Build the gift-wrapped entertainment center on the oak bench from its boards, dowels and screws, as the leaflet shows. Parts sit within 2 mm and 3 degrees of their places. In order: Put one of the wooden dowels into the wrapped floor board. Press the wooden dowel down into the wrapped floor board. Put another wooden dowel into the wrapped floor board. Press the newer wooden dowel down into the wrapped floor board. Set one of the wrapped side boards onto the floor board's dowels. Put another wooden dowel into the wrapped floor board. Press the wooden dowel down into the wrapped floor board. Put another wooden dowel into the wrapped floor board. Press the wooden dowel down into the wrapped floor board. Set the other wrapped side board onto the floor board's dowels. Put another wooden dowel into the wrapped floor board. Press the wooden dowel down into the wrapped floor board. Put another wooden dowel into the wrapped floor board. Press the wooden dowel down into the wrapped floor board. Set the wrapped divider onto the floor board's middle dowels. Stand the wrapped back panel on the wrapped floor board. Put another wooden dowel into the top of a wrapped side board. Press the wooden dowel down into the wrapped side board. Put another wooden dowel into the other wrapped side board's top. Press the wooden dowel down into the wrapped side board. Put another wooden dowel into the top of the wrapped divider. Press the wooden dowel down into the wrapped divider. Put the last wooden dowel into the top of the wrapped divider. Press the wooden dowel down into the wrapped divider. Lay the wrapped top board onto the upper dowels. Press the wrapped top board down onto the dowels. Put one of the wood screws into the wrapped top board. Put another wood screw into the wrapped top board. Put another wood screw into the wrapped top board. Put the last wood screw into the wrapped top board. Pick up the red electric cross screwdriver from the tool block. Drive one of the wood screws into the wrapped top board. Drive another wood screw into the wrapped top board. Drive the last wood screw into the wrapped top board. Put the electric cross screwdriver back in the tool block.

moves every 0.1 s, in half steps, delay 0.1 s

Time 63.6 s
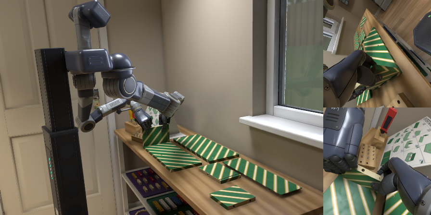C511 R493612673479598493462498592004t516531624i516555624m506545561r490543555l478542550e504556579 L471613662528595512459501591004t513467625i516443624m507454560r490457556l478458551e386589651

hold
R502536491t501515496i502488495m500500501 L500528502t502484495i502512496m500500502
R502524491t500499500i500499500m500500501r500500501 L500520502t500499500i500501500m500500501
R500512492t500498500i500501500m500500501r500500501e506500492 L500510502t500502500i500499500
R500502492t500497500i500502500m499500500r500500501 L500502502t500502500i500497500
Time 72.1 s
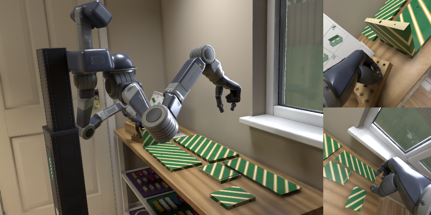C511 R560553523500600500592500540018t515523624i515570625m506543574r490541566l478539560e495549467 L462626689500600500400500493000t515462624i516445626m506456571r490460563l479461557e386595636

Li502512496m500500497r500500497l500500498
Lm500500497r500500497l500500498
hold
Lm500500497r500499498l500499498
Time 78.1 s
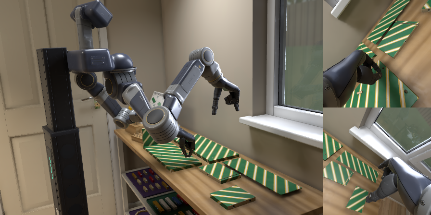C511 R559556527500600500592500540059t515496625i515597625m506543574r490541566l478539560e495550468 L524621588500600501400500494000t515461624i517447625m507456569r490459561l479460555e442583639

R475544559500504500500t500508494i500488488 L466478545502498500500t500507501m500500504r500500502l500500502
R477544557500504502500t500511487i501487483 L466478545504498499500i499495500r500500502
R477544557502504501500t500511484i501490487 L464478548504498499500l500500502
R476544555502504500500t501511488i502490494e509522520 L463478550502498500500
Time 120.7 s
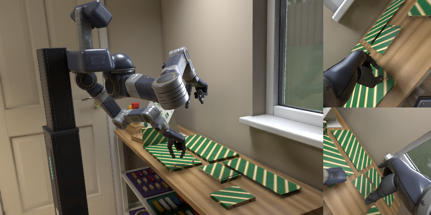C511 R533554562500600500566500575071t515488623i515604624m507544574r490540566l478539560e504525468 L512618576500600500400500494010t515471624i516436625m507456574r490459566l479461560e440585638

L496494501
L498494500
L498494500
L498494500
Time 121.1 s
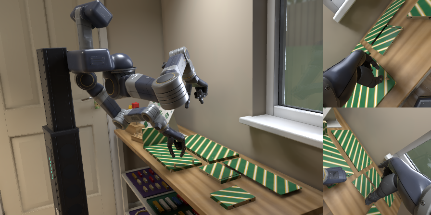C511 R533554562500600500566500575071t515488623i515604624m507544574r490540566l478539560e504525468 L512617576500600500400500494010t515471624i516436625m507456574r490459566l479461560e441585638

L498494500
L498494500
L498494500
L496494501
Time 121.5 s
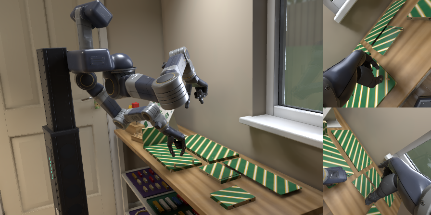C511 R533554562500600500566500575071t515488623i515604624m507544574r490540566l478539560e504525468 L512616576500600500400500494010t515471624i516436625m507456574r490459566l479461560e441584638

L496494501
L498494500
L498494500
L498494500
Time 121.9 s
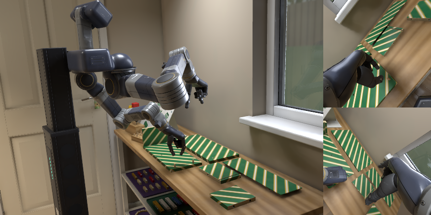C511 R533554562500600500566500575071t515488623i515604624m507544574r490540566l478539560e504525468 L512615576500600500400500494010t515471624i516436625m507456574r490459566l479461560e441584638

L498494500
L498494500
L496494501
L496494501
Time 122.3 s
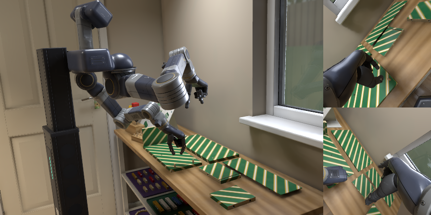C511 R533554562500600500566500575071t515488623i515604624m507544574r490540566l478539560e504525468 L512614576500600500400500494010t515471624i516436625m507456574r490459566l479461560e442584638

L498494500e509492504
L498494500
hold
hold
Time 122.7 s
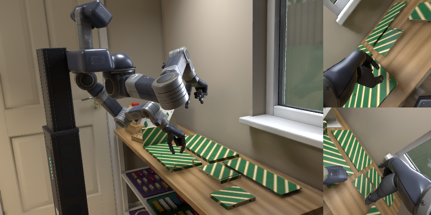C511 R533554562500600500566500575071t515488623i515604624m507544574r490540566l478539560e504525468 L512612576500600500400500494010t515471624i516436625m507456574r490459566l479461560e443583638

hold
B500496499
B499488495
B498477490
B496466486
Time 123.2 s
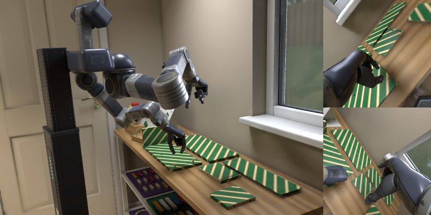C511 R534553561500600499567501575071t515488623i515604624m507544574r490540566l478539560e505525466 L513612575500600499400500495010t515471624i516436625m507456574r490459566l479461560e445583636

B495457482
B494451479
B494447478
B494444477
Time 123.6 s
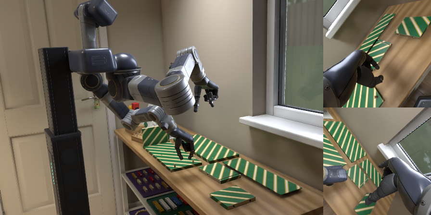C511 R542554537500600500571500571071t515488623i515604624m507544574r490540566l478539560e507525445 L521612552500600500400500500010t515471624i516436625m507456574r490459566l479461560e456583618

B494444476
B494446477
B494451479
B495457482
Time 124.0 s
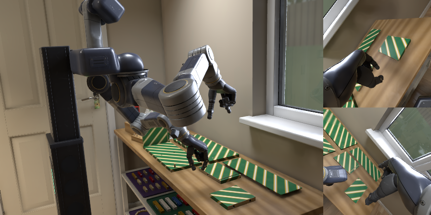C511 R551554506500600500575500566071t515488623i515604624m507544574r490540566l478539560e510525416 L532612522500600500400500507010t515471624i516436625m507456574r490459566l479461560e471583593

B496465485
B498475490
B499486494
hold
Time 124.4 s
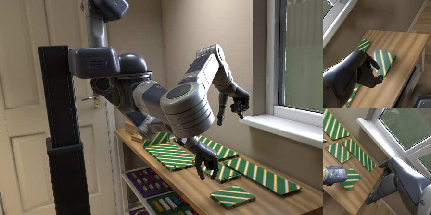C511 R555554485500600500578500562071t515488623i515604624m507544574r490540566l478539560e511524398 L537612502500600500401500512010t515471624i516436625m507456574r490459566l479461560e480583576

hold
hold
hold
hold
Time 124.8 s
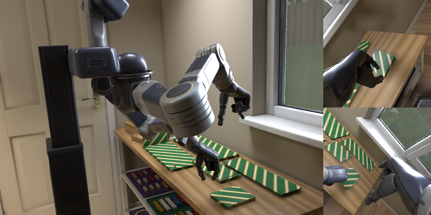C511 R555553485500600499578501562071t515488623i515604624m507544574r490540566l478539560e511524397 L537612502500600500401500512010t515471624i516436625m507456574r490459566l479461560e480583575

hold
hold
hold
hold
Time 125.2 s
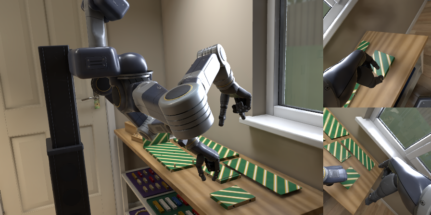C511 R556554484500600500579500562071t515488623i515604624m507544574r490540566l478539560e510525397 L537612501500600500401500512010t515471624i516436625m507456574r490459566l479461560e480583575

hold
R501504512505494497500t500508501i500493501 L488508526499490496500
R502512524513488493500t500513501i500488501 L475514551498482490500
R501518529514486490500t500514501i500489500 L469516561495478489500
